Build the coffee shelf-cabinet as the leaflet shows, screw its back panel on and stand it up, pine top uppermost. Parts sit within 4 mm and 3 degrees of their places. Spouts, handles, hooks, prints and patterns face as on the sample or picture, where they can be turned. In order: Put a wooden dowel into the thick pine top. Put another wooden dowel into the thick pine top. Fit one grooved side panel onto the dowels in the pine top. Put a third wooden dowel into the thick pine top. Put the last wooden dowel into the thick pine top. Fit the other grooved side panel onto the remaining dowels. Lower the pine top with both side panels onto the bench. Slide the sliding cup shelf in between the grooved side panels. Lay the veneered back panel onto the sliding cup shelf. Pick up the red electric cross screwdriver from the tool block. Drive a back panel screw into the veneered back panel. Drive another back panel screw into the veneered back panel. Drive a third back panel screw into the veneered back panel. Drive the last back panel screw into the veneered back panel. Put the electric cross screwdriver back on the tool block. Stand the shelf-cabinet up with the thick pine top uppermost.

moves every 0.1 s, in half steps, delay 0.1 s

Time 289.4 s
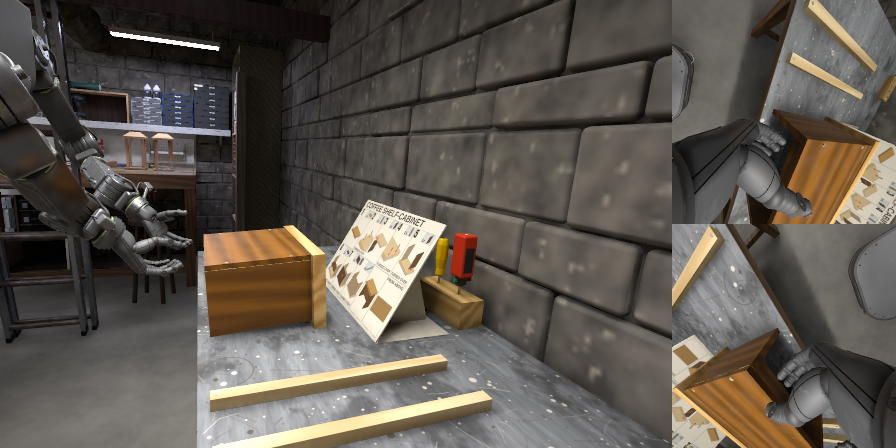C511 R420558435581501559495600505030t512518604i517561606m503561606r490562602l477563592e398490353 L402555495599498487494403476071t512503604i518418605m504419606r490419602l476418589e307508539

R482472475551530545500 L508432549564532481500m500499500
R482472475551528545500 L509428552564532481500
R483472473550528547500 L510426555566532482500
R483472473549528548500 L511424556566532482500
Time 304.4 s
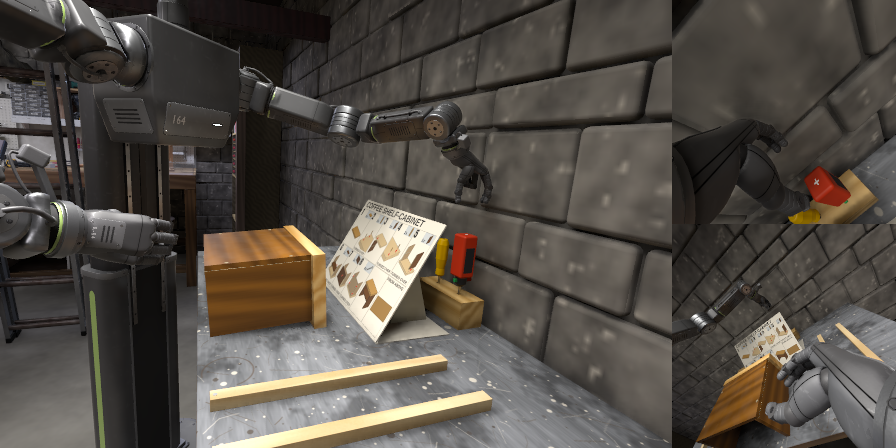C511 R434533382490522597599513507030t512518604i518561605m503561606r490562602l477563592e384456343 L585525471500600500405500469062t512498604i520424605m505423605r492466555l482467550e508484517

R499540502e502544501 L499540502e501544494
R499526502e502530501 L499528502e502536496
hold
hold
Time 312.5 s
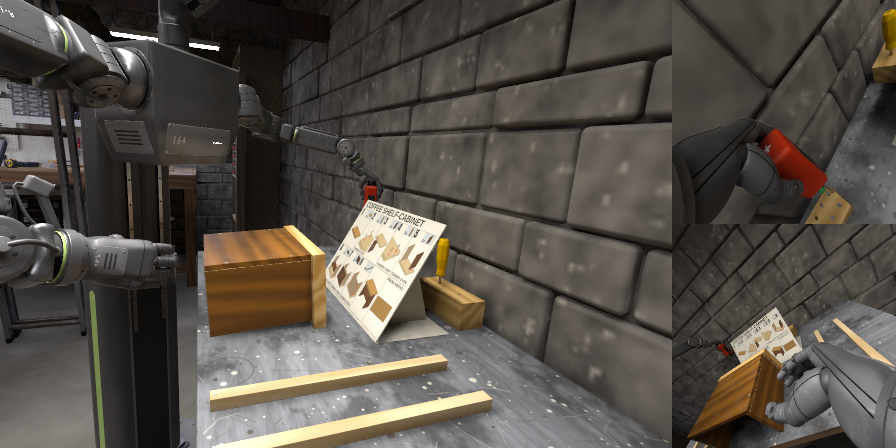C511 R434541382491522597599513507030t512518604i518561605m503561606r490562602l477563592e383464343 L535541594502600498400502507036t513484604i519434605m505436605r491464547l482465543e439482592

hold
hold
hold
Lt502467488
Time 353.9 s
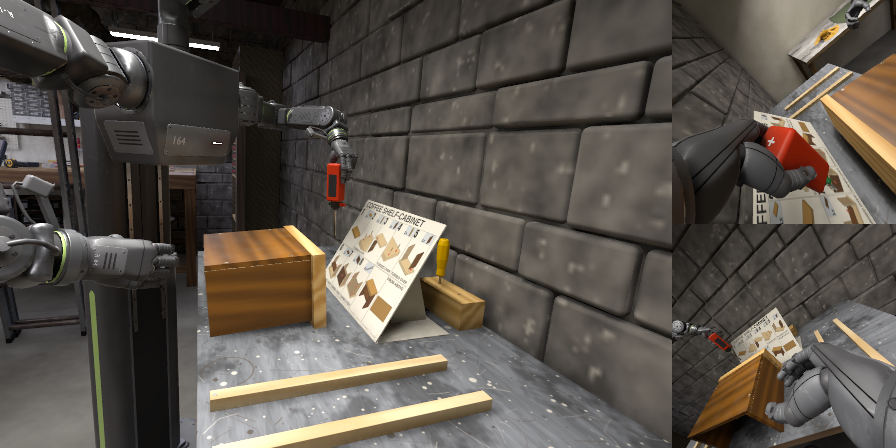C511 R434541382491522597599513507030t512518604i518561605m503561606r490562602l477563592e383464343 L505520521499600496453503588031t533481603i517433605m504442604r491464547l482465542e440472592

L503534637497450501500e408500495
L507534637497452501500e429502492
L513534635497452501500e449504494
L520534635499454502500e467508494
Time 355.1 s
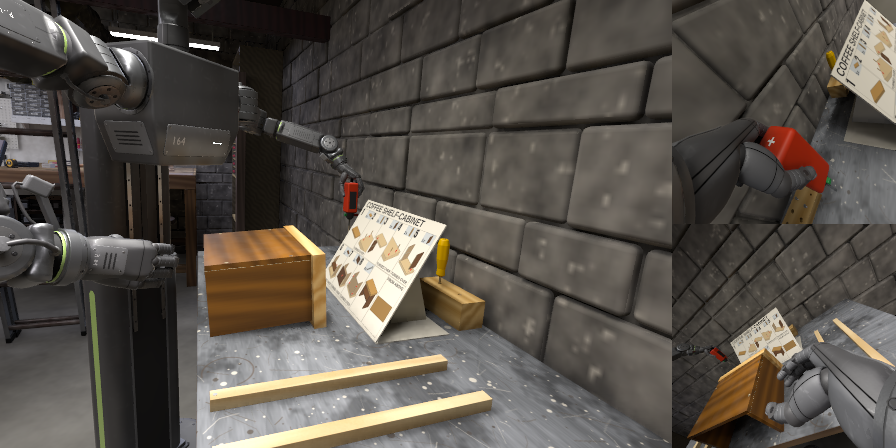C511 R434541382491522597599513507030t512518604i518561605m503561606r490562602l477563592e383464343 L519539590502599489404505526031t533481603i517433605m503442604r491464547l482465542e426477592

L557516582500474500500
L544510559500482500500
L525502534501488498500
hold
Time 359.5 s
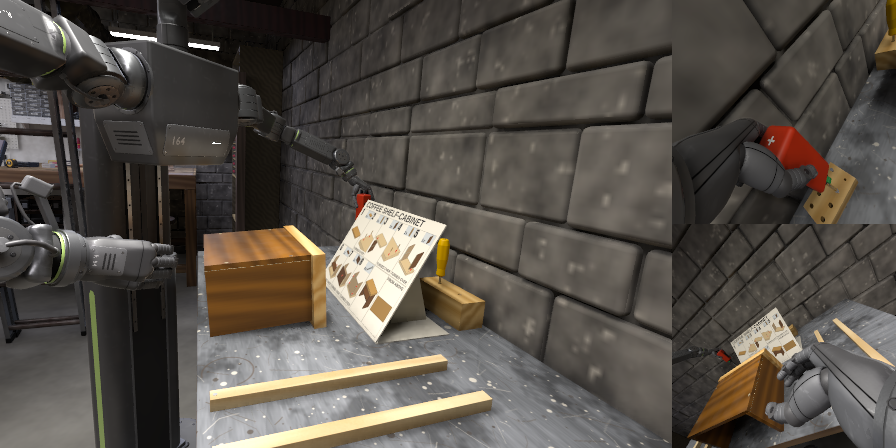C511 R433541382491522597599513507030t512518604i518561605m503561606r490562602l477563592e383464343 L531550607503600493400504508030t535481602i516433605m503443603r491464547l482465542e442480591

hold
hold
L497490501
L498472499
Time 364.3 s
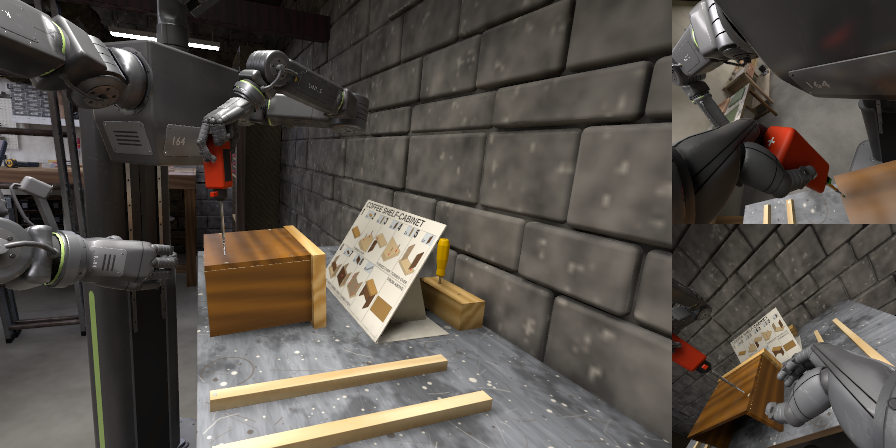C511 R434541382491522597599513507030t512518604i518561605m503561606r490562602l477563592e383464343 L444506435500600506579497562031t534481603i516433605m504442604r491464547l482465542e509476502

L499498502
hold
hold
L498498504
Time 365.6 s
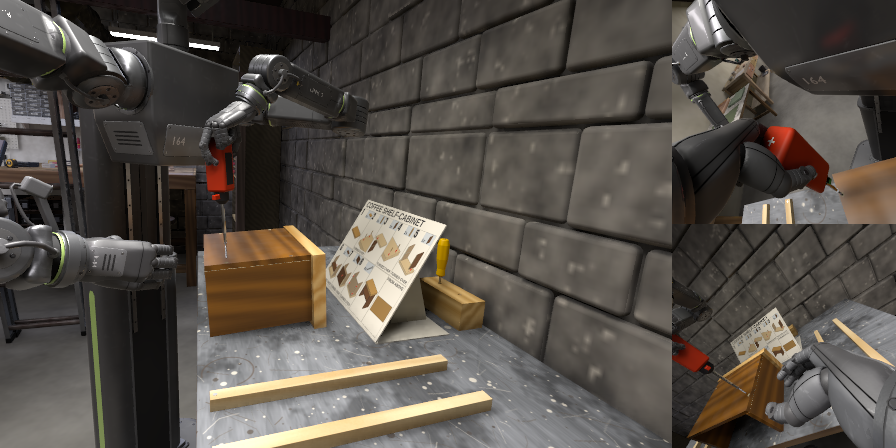C511 R434541382491522597599513507030t512518604i518561605m503561606r490562602l477563592e383464343 L445508436499600505579497562031t534481603i516433605m504442604r491464547l482465542e509477504

L498502504
hold
hold
hold
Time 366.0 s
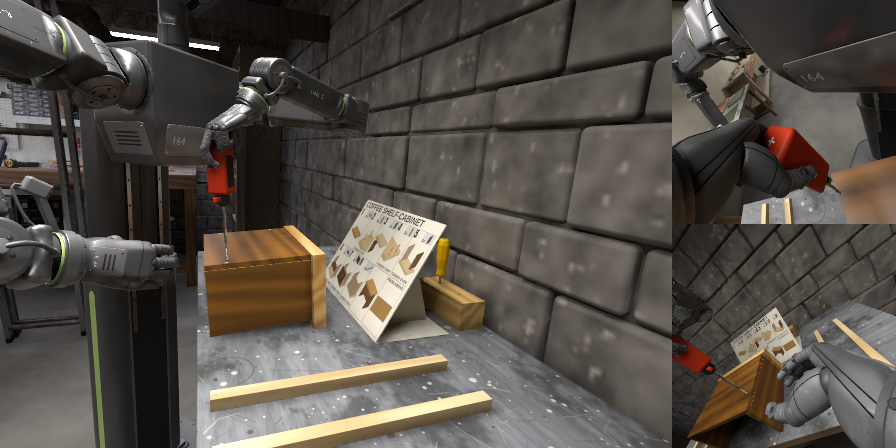C511 R434541382491522597599513507030t512518604i518561605m503561606r490562602l477563592e383464343 L445509436499600505579497561031t534481603i516433605m504442604r491464547l482465542e509478504

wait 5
L498496504499500502500
L496496503
hold
hold
hold
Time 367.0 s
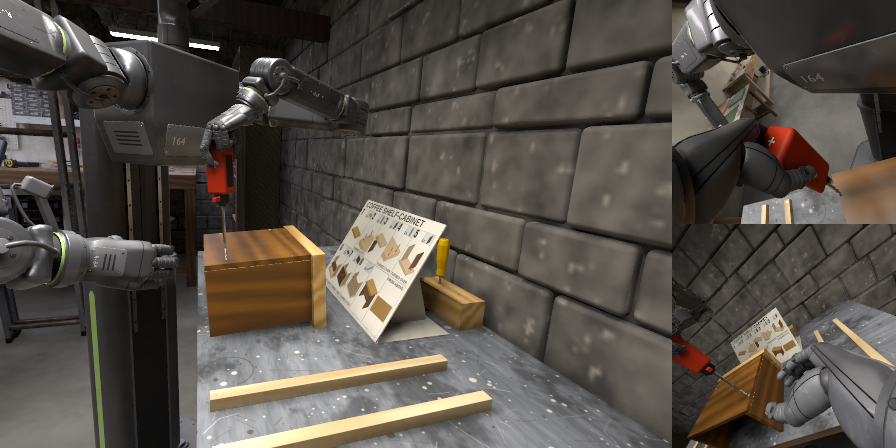C511 R434541382491522597599513507030t512518604i518561605m503561606r490562602l477563592e383464343 L445509436499600505579498561031t534481603i516433605m504442604r491464547l482465542e509478504

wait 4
L500498504
hold
hold
Lt495471490i500516497m500511495
hold
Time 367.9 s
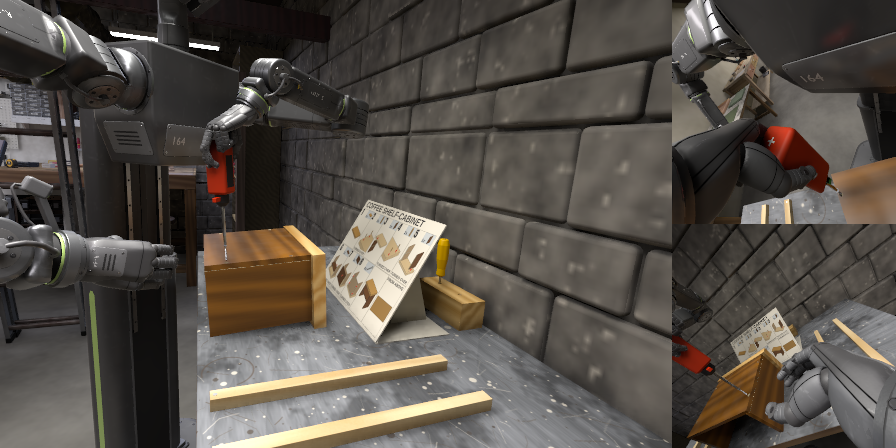C511 R434541382491522597599513507030t512518604i518561605m503561606r490562602l477563592e383464343 L445509436499600505579498561031t534481603i516433605m504442604r491464547l482465542e509478504

hold
L498496504498500499500
L497498501
hold
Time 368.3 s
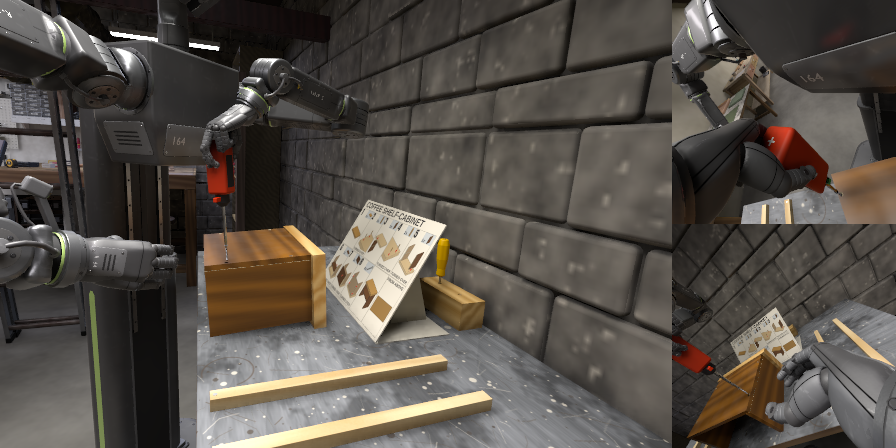C511 R434541382491522597599513507030t512518604i518561605m503561606r490562602l477563592e383464343 L445509436499600505579498561030t534481603i514434605m503442603r491464547l482465542e509478504

L499500502501500498500
L498502504
L498504504
L498504504
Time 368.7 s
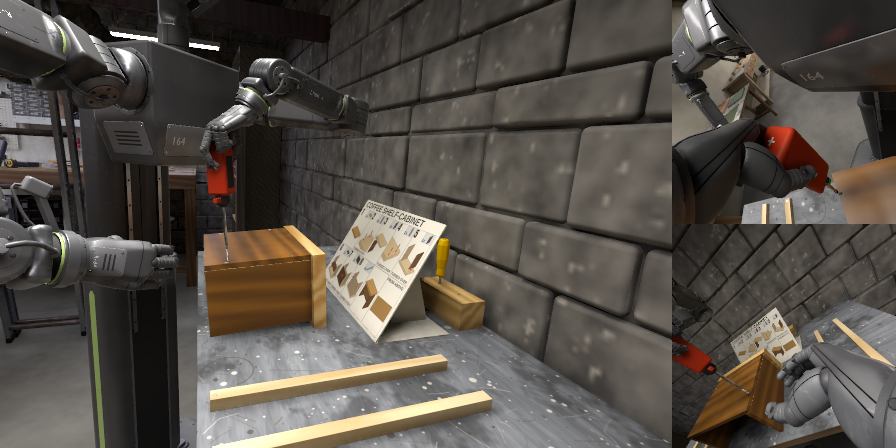C511 R434541382491522597599513507030t512518604i518561605m503561606r490562602l477563592e383464343 L445510436500600505579497562030t534481603i514434605m503442603r491464547l482465542e509478504

L498504504
L500506504
L500506504
hold
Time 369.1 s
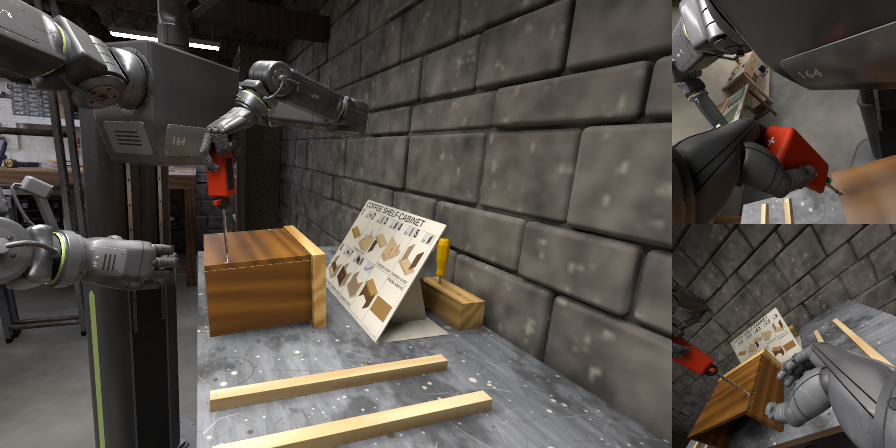C511 R434541382491522597599513507030t512518604i518561605m503561606r490562602l477563592e383464343 L445511436500600505579497561030t534481602i514434605m503443603r491464547l482465542e509479504

hold
hold
hold
L499502502
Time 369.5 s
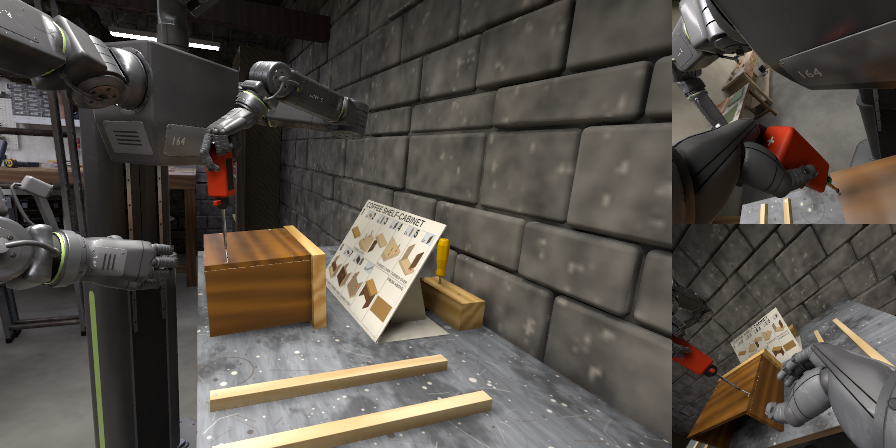C511 R433541382491522597599513507030t512518604i518561605m503561606r490562602l477563592e383464343 L445511436499600505579497562030t535481602i514434605m503443603r491464547l482465542e509479504

L498494504t493471491i502515498
L496484503
L495474504e500480496
L495470504e500478496
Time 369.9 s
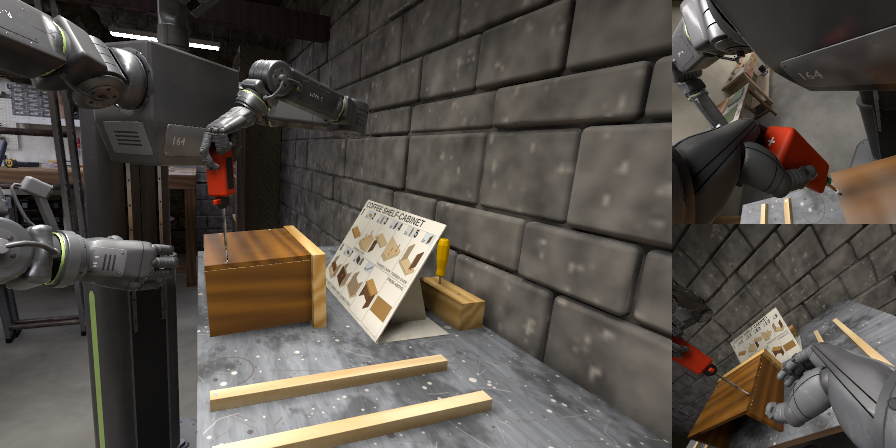C511 R434541382491522597599513507030t512518604i518561605m503561606r490562602l477563592e383464343 L445510436500600505579497562030t534481603i515434605m503443603r491464547l482465542e509479504

L495478504e501486498
Le499492497
hold
hold
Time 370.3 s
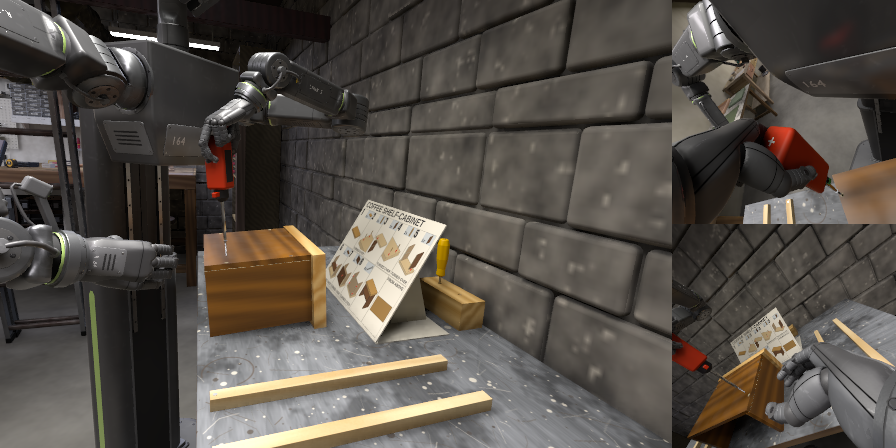C511 R434541382491522597599513507030t512518604i518561605m503561606r490562602l477563592e383464343 L445507436500600505579497561030t534481603i515434605m503443603r491464547l482465542e509476504

hold
L498496504
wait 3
L500502500499500502500
L503508499501500503500
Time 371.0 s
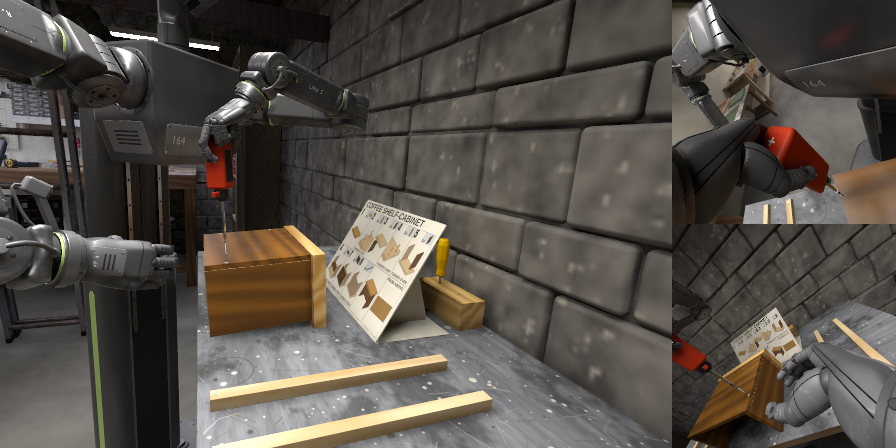C511 R434541382491522597599513507030t512518604i518561605m503561606r490562602l477563592e383464343 L445506436500600505579497561030t534481603i515434605m503443603r491464547l482465542e509476504

L503510499
L501508503
L498504504
L498502504
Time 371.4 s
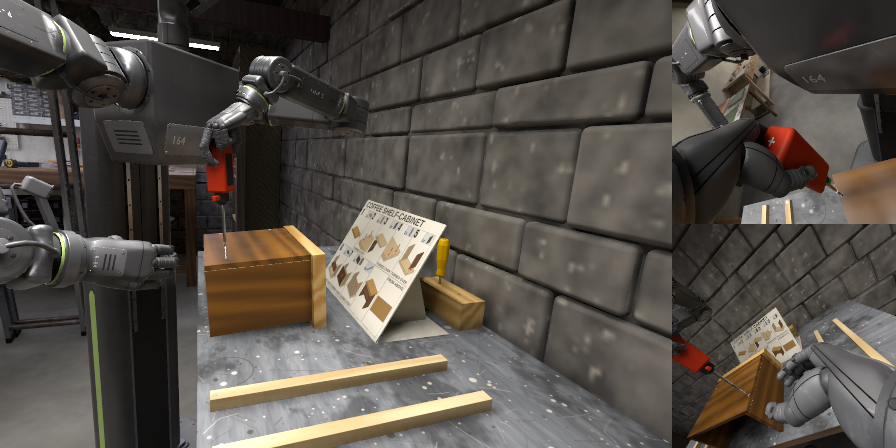C511 R434541382491522597599513507030t512518604i518561605m503561606r490562602l477563592e383464343 L445508436499600505579498561031t534481603i515434605m503443603r491464547l482465542e509477504

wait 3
L498498504
hold
L498500504
L498502504
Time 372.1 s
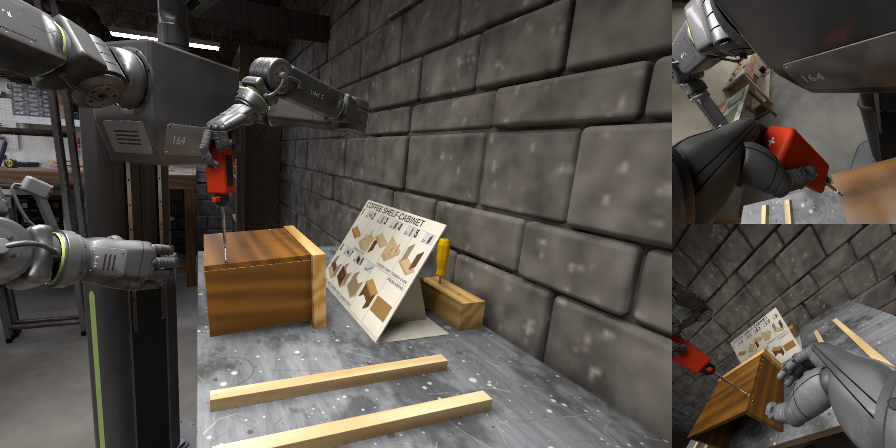C511 R434541382491522597599513507030t512518604i518561605m503561606r490562602l477563592e383464343 L445509436499600505579498561031t534481603i515434605m503443603r491464547l482465542e509478504

L498502504
L498502504
L498504504
L498506504
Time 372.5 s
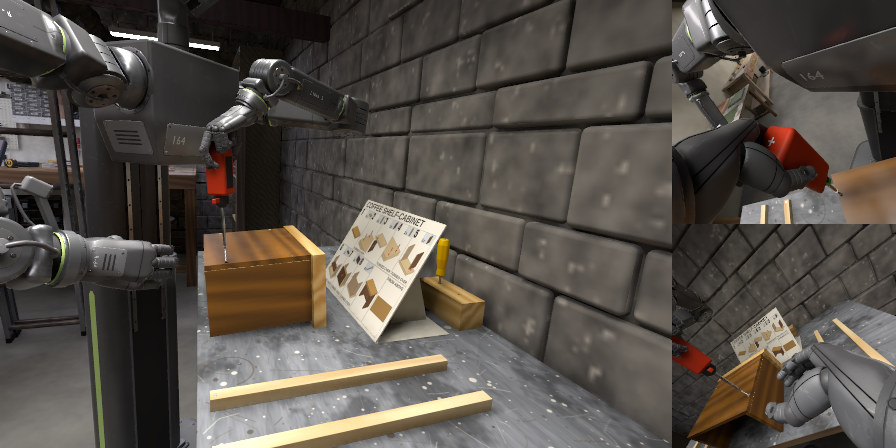C511 R434541382491522597599513507030t512518604i518561605m503561606r490562602l477563592e383464343 L445510436499600505579498561031t534481603i515434605m503443603r491464547l482465542e509478504

L498506504
L499506502m501510496
hold
hold
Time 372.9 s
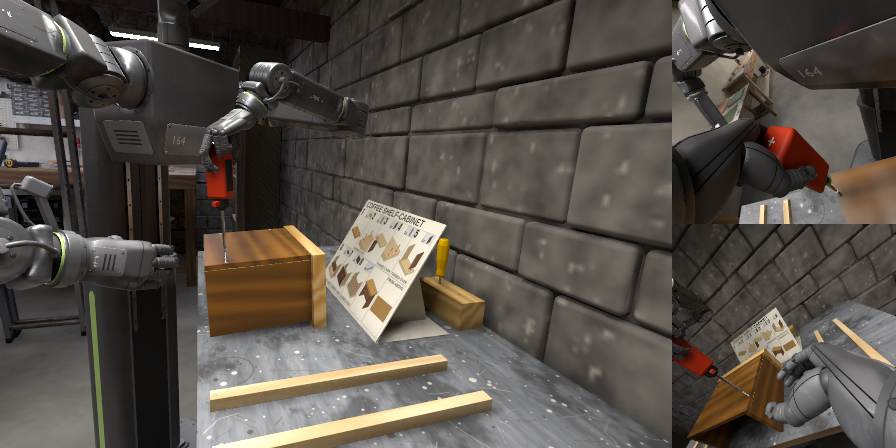C511 R434541382491522597599513507030t512518604i518561605m503561606r490562602l477563592e383464343 L445511436499600506579498561031t534481603i515434605m503443603r491464547l482465542e509479504

hold
L500498504
L501502503501500498500
L501504503
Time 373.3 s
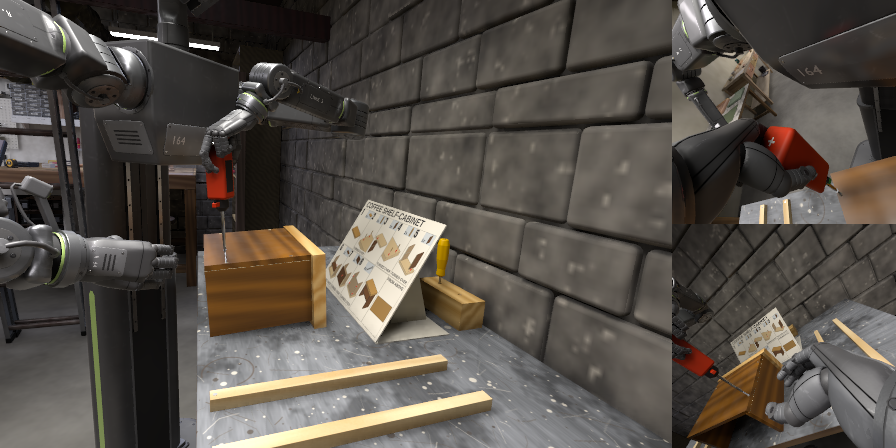C511 R434541382491522597599513507030t512518604i518561605m503561606r490562602l477563592e383464343 L445512436499600505579498561031t534481603i515434605m503442603r491464547l482465542e509479504

L501504503
L501504503
L498504504
hold
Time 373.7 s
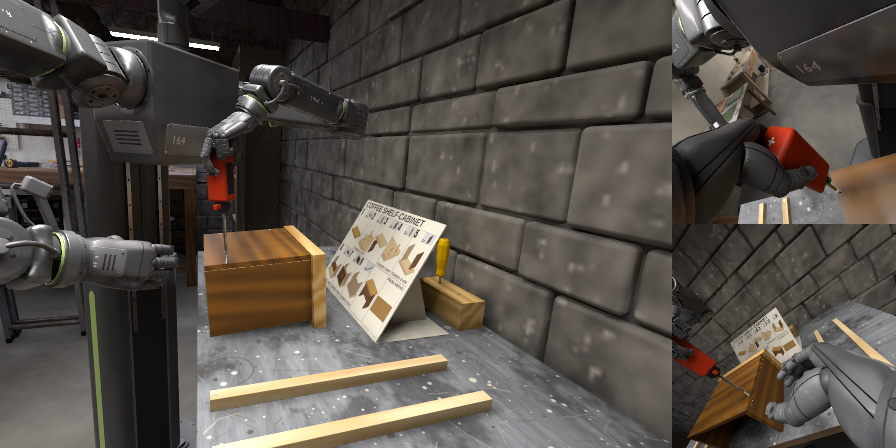C511 R434541382491522597599513507030t512518604i518561605m503561606r490562602l477563592e383464343 L446513435499600506579497561031t534481603i515434605m503442604r491464547l482465542e509479504

L497502505
hold
hold
hold
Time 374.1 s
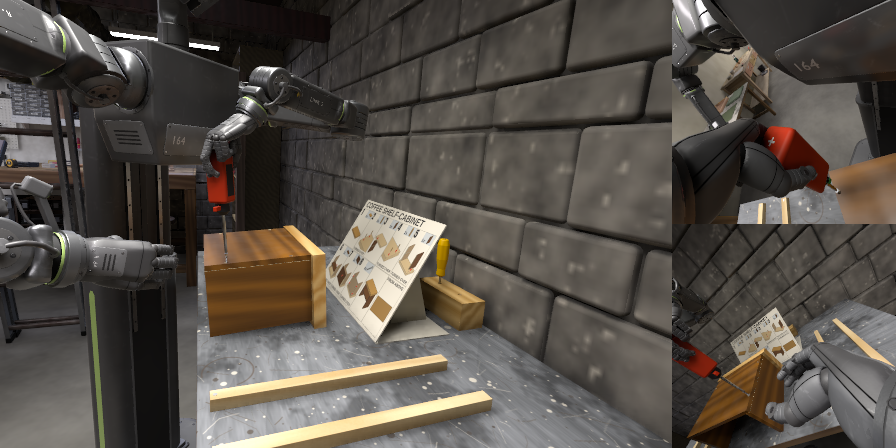C511 R434541382491522597599513507030t512518604i518561605m503561606r490562602l477563592e383464343 L445514436499600506579497561031t534481603i515434605m503442603r491464547l482465542e509480504

L498498504
L496500503
hold
L498500504
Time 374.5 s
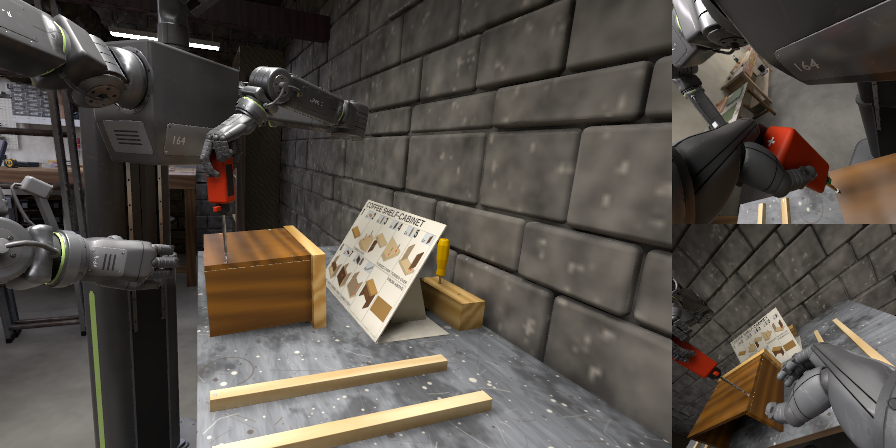C511 R434541382491522597599513507030t512518604i518561605m503561606r490562602l477563592e383464343 L445514436499600506579497561031t534481603i515434605m503442603r491464547l482465542e509480504

L498502504
L500504504
hold
L500506504
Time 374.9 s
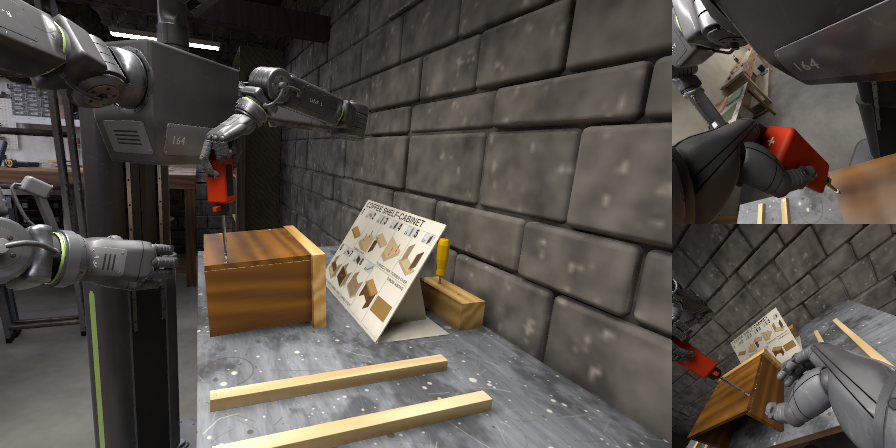C511 R434541382491522597599513507030t512518604i518561605m503561606r490562602l477563592e383464343 L445514436499600506579497561031t534481603i515434605m503442603r491464547l482465542e509480504

hold
L500508504
hold
L500508504
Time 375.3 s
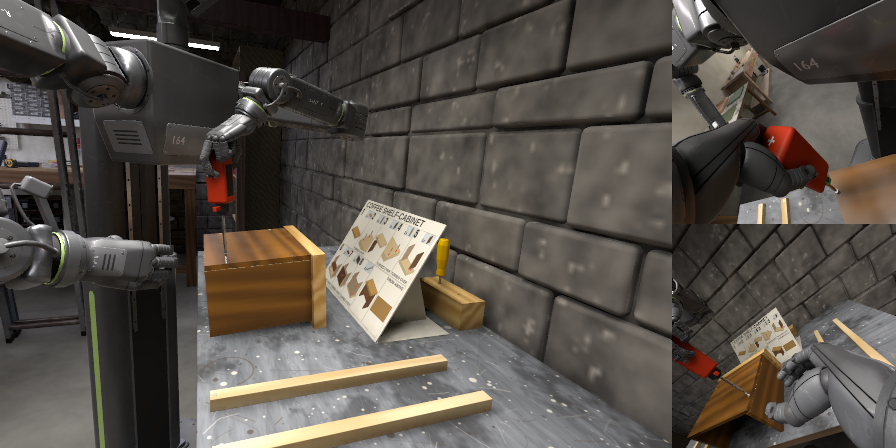C511 R433541382491522597599513507030t512518604i518561605m503561606r490562602l477563592e383464343 L445514436499600506579497562030t534481603i515434605m503443603r491464547l482465542e509480504

hold
hold
hold
hold
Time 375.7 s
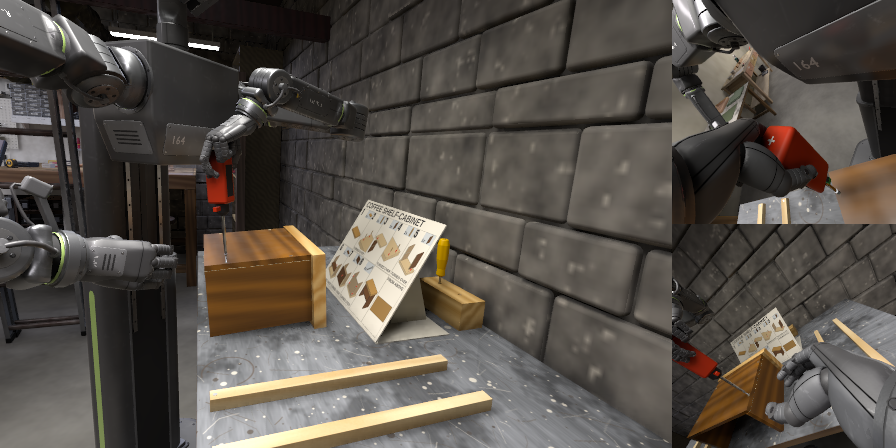C511 R433541382491522597599513507030t512518604i518561605m503561606r490562602l477563592e383464343 L445514436499600506579497562030t535481603i515434605m503443603r491464547l482465542e509481505

L500508504
hold
hold
Lt492471491i502516497m501509497
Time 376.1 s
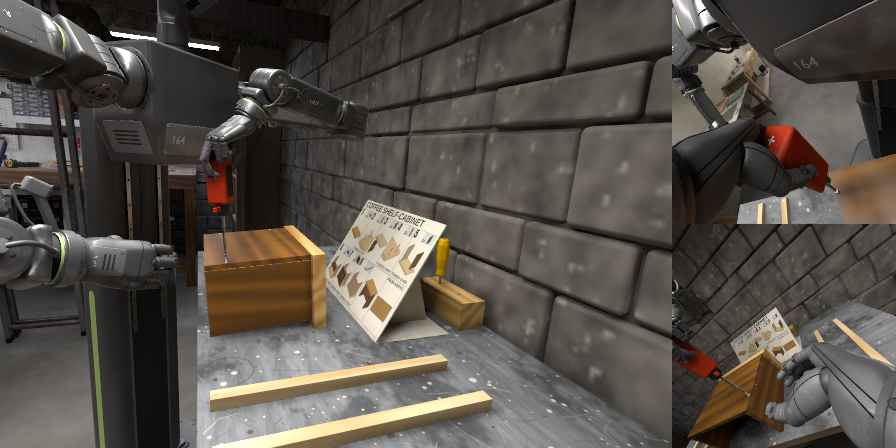C511 R433541382491522597599513507030t512518604i518561605m503561606r490562602l477563592e383464343 L445514436499600506579497562030t535481602i515434605m503443603r491464547l482465542e509481505

hold
hold
hold
hold
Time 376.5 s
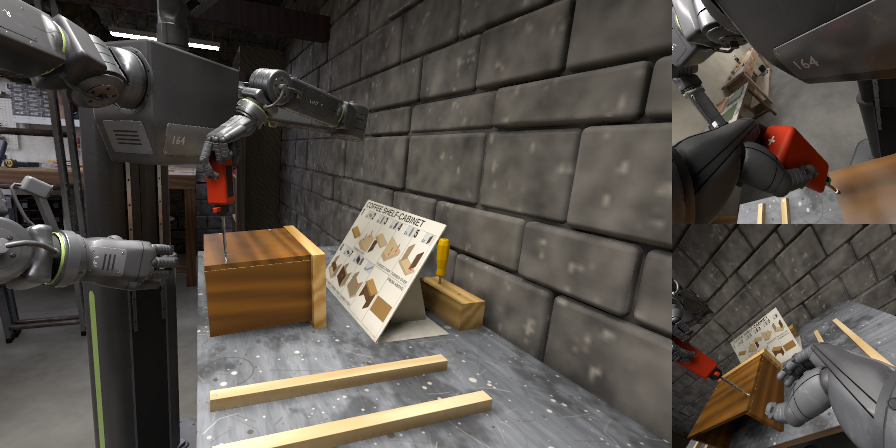C511 R434541382491522597599513507030t512518604i518561605m503561606r490562602l477563592e383464343 L445514436499600506579497562030t535481603i515434605m504443603r491464547l482465542e509481505

hold
L500506504
hold
hold
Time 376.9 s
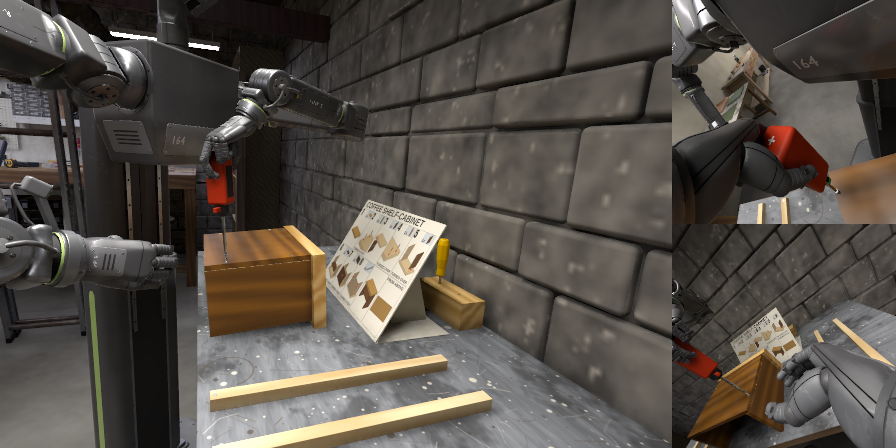C511 R433541382491522597599513507030t512518604i518561605m503561606r490562602l477563592e383464343 L445514436499600506579497562030t535481603i515434605m504443603r491464547l482465542e509481505

L500506504
hold
hold
hold
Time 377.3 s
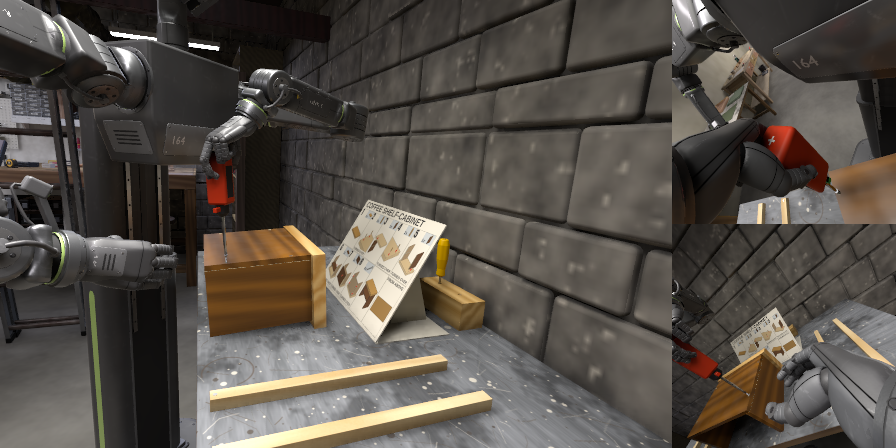C511 R433541382491522597599513507030t512518604i518561605m503561606r490562602l477563592e383464343 L445515436499600506579497562030t535481603i515434605m504443603r491464547l482465542e509481505

hold
hold
Lt491471490
hold
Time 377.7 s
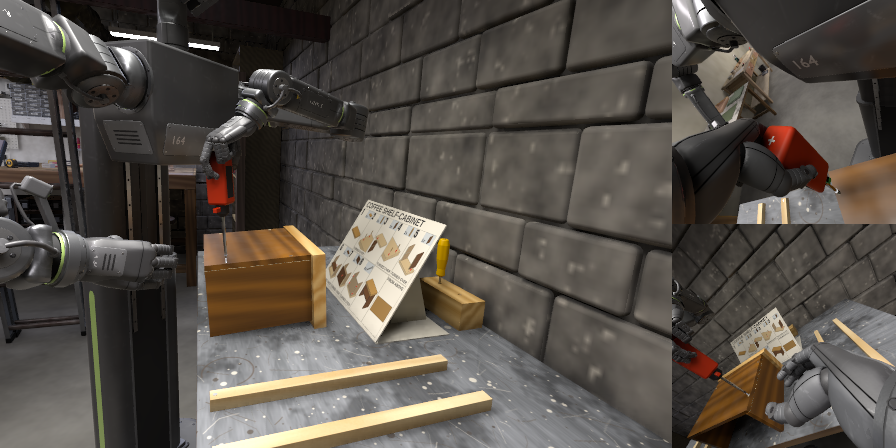C511 R433541382491522597599513507030t512518604i518561605m503561606r490562602l477563592e383464343 L445515436499600506579497562030t535481603i515434605m504443603r491464547l482465542e509481505

hold
hold
hold
hold
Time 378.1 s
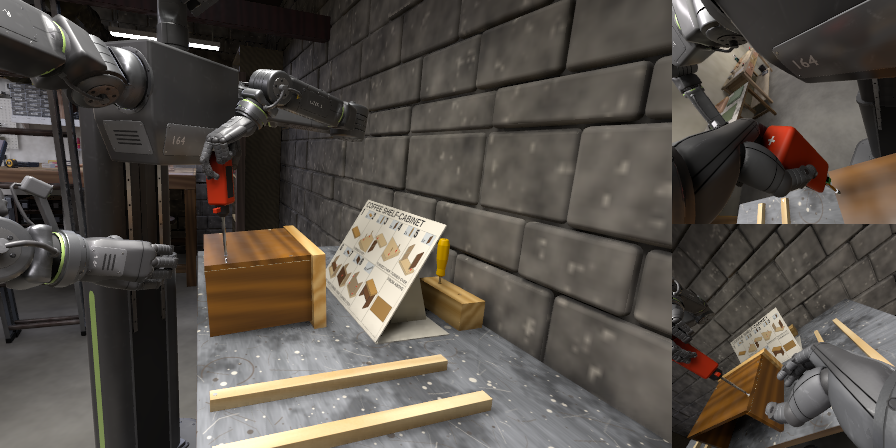C511 R434541382491522597599513507030t512518604i518561605m503561606r490562602l477563592e383464343 L445515436499600506579497562030t535481602i515433605m504442603r491464547l482465542e509481505

hold
hold
hold
hold
